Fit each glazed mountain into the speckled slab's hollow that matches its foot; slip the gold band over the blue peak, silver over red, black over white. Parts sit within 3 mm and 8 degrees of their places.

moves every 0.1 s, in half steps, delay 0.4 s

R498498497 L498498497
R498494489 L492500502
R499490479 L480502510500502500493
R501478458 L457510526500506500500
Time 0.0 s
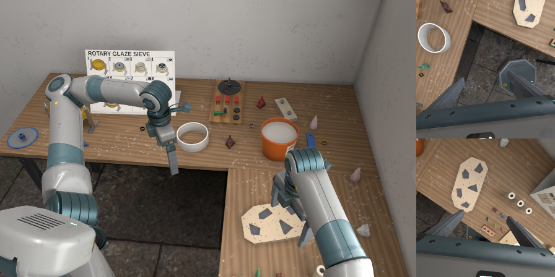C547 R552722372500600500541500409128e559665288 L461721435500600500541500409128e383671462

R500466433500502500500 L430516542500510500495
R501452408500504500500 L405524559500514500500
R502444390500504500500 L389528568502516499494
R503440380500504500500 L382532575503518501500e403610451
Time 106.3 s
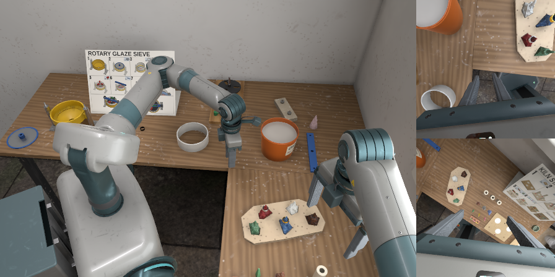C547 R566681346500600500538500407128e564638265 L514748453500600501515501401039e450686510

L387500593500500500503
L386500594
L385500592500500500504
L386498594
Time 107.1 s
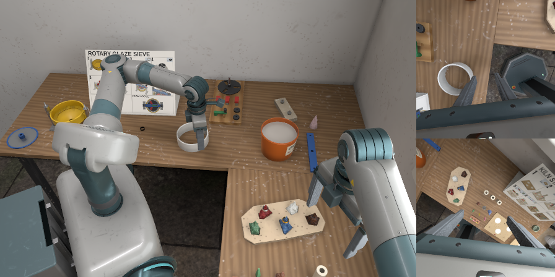C547 R566681346500600500538500407128e564638265 L482748480501600500515500401053e400685513

L385498592500500500504
L385498592e391492446
L386498591503500501503e401496447
L387500593
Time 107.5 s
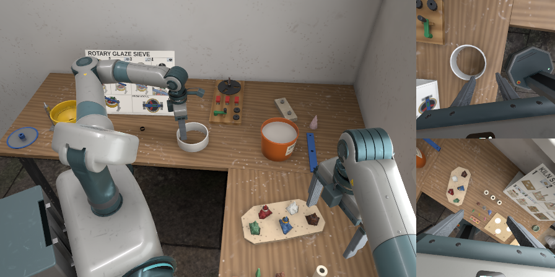C547 R566681346500600500538500407128e564638265 L465749496500600500515500401059e378683506

L389500591501500502503
L392500588
L399500581
L419498564e462500471
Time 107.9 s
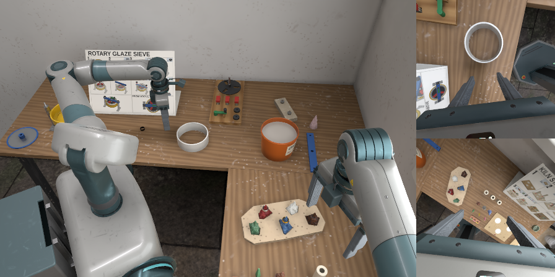C547 R566681346500600500538500407128e564638265 L447749511500600499515499401066e360682497

L440498545
L466496525
hold
hold
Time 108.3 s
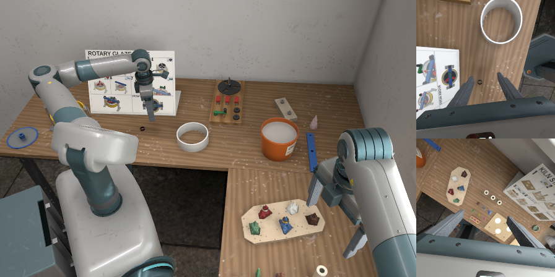C547 R566681346500600500538500407128e564638265 L430749525500600499515499401069e351681490

hold
L499498498
hold
hold
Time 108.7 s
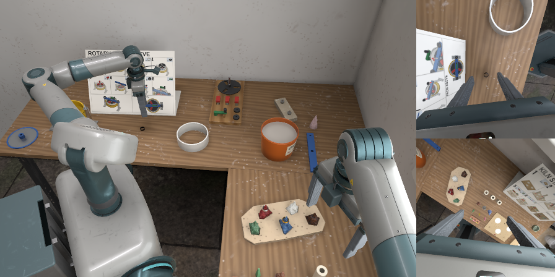C547 R566681346500600500538500407128e564638265 L424749529500600499515499401069e350681489

hold
hold
L500496496
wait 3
L498508497502500499497
L492522495502500499491
L483546494
L474570492500500500490
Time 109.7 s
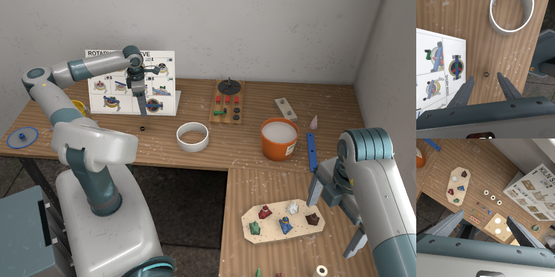C547 R566681346500600499538500407128e564638265 L424749529500600500515500401069e350681489

L468592493
L467602492500498500492e488506491
L471598494
L480584493501500497496
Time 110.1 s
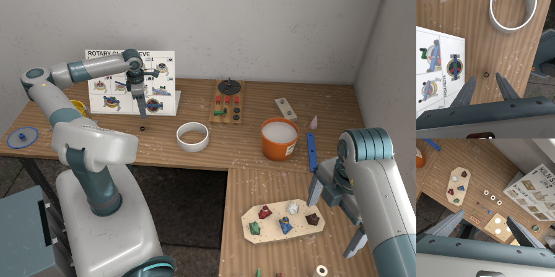C547 R566681346500600500538500407128e564638265 L423755529500600500515500401050e348681488

L488564495
L495544496
L498526497
hold
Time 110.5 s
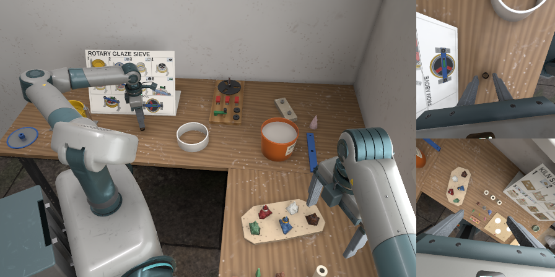C547 R566681346500600500538500407128e564638265 L418771528500600500515500401038e347681487

hold
L499498498
hold
hold
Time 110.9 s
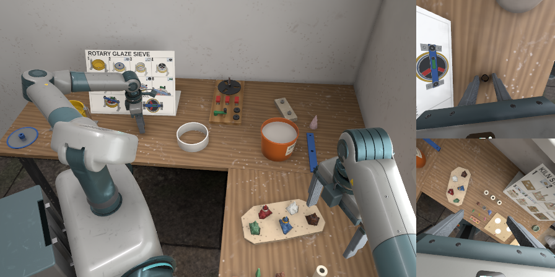C547 R566681346500600500538500407128e564638265 L418777528501600500515500401038e348681487

L499498498501500502462
hold
hold
hold
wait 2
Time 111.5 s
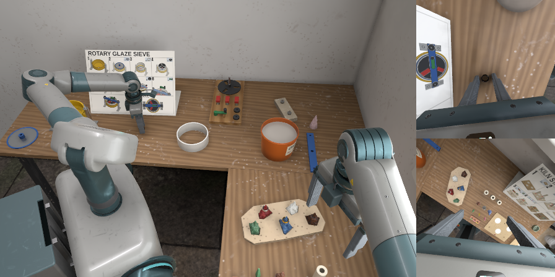C547 R566681346500600499538500407128e564638265 L417777528500600500515500401021e348681488

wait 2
L499482498
L499464498
L501430497
L508402493499502498500e488496488
L531378482500506500500e500504500
L563372465500508500500
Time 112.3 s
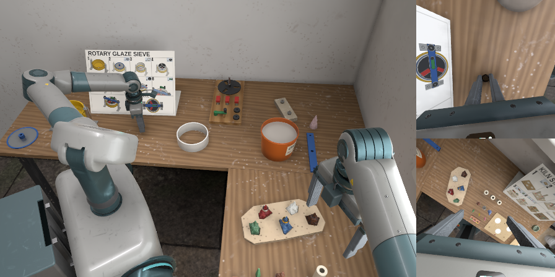C547 R566681346500600499538500407128e564638265 L417776528500600500515500401021e347681487

L598394446500508500500
L629428431498508501500
L648460421498510501500
L657480416498510501500
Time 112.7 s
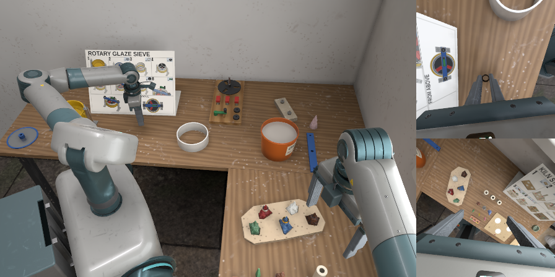C547 R566681346500600499538500407128e564638265 L420761527501600501513500401021e346681486

L660492412500510500500
L661496411499508498500
L660496409499508498500
L659496408499508498500
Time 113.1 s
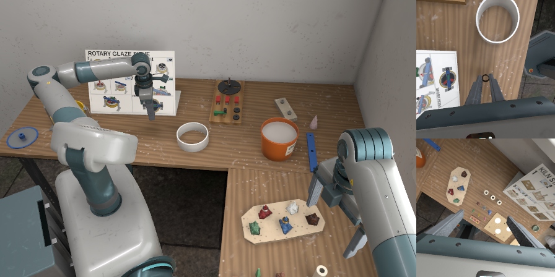C547 R566681346500600499538499407128e564638265 L440750517500600500509500400021e360682497

L657496404499510498500e676514554
L655496401499510498500e682510541
L653496397499510498500e689506528
L649496395500508500500
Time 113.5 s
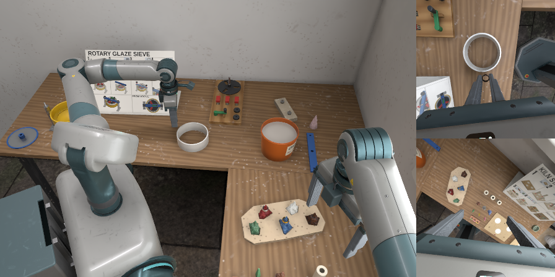C547 R566681346500600499538499407128e564638265 L466750503500600500504500400021e384684509

L647496392501508497500
L645498388501510497500
L643498385499510498500e687506475
L640496379499510498500e688500460
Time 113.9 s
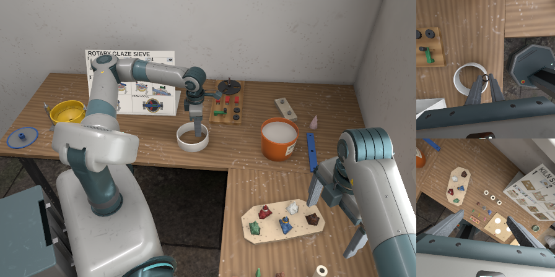C547 R566681346500600499538499407128e564638265 L491750488500600500499500400021e414685514

L636496377499508498500
L633496375501508497500
L631496371501508497500
L629496369501510497500
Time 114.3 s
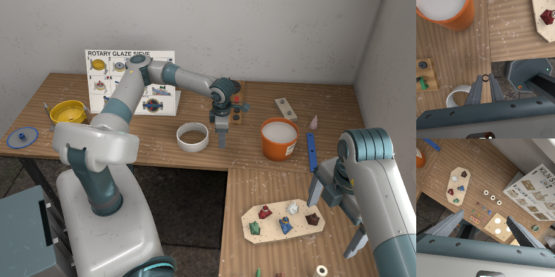C547 R566681346500600499538499407128e564638265 L514749471500600500494500400021e444686512

L628496368499510498500
L627496369499510498500e650498392
L625500370499508498500e640496387
L623506374501508497500e628498379
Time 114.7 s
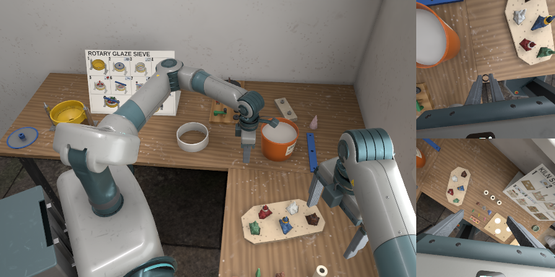C547 R566681346500600499538500407128e564638265 L536749451500600500489500401021e472687501

L607526387501508497500e606514388
L589540407e583524402
L556552441e550530435
L529548471
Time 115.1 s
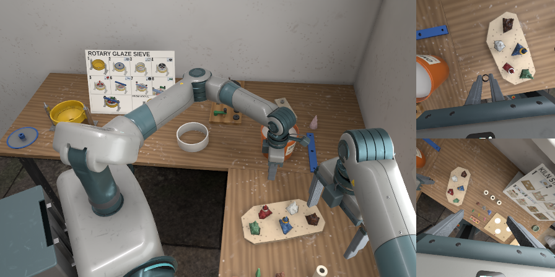C547 R566681346500600500538500407128e564638265 L556749430499600500484500401021e495686483

L509532492499502498500
L500516500499502498500
hold
hold
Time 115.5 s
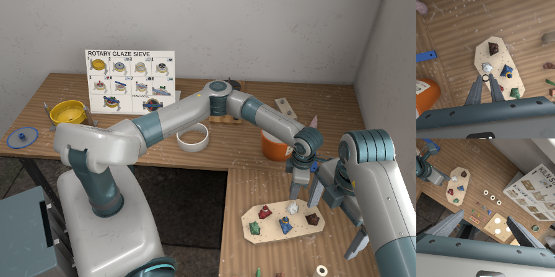C547 R566681346500600500538500407128e564638265 L570755416499600500481500402021e505690471

hold
hold
hold
hold
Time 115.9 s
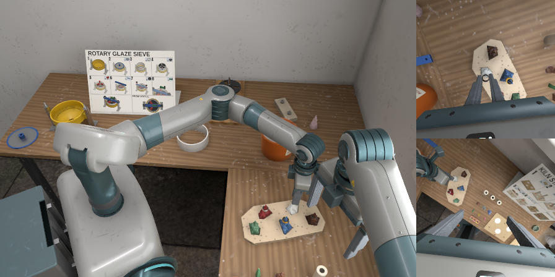C547 R566681346500600500538500407128e564638265 L571758416500600500480500402021e506691470

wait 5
L495498503
hold
hold
hold
hold
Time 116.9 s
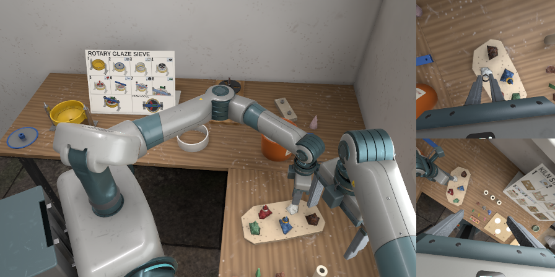C547 R566681346500600500538500407128e564638265 L571759416500600500480500402021e505691471

L498500501
L498502501
L498506501
L497506499
L497508499
L497510499
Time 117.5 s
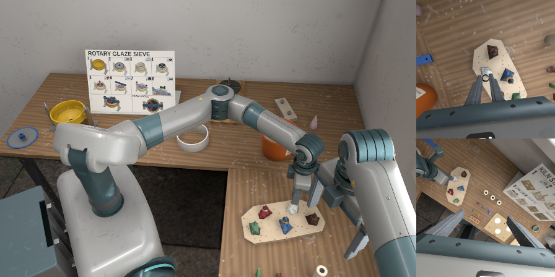C547 R566681346500600500538500407128e564638265 L571759416500600500480500402021e505691471

L497512499
L497514499
L497514499
L497514499
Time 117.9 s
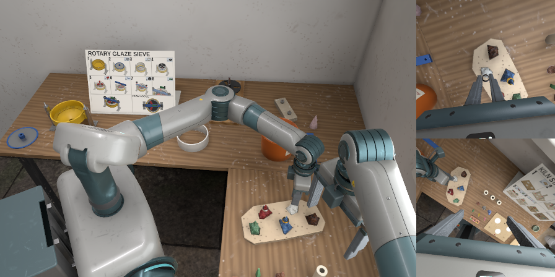C547 R566681346500600500538500407128e564638265 L571760416500600500480500402021e505692471

L497512499
L496512500
L497512502
L497512502
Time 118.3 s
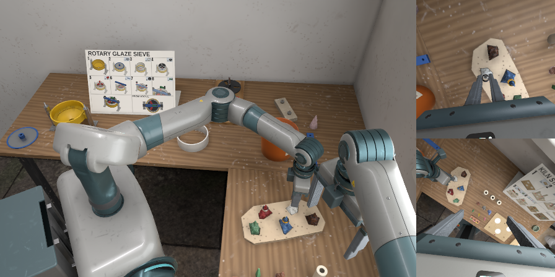C547 R566681346500600500538500407128e564638265 L571763416500600500480500402021e505694470

L498512501
L498512501
L498512501
L497510499
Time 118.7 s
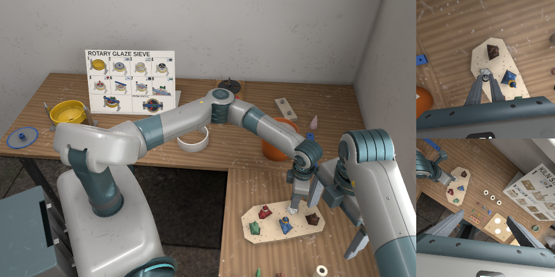C547 R566681346500600500538500407128e564638265 L571765416500600500480500402021e505695470

L497508499
hold
hold
hold
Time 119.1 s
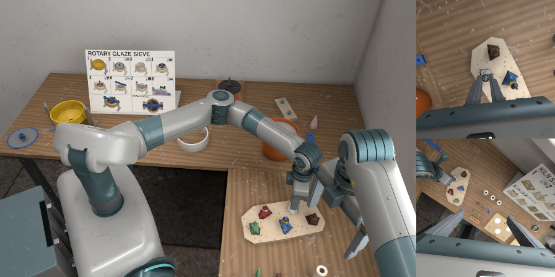C547 R566681346500600500538500407128e564638265 L571767416500600500480500402021e505696470

L498502501500500500515
hold
hold
hold
L496494500
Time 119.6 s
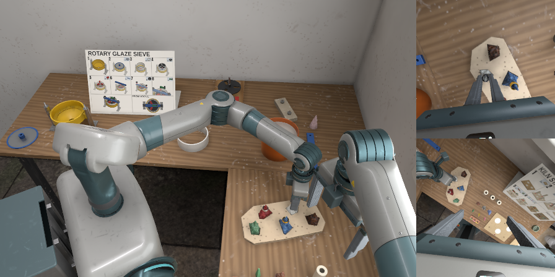C547 R566681346500600500538500407128e564638265 L571768416500600500480500402029e505696470

L496482500
L497466499500500500509
L498436501
L498406501500500500524
Re502502503 L497378502e504430500
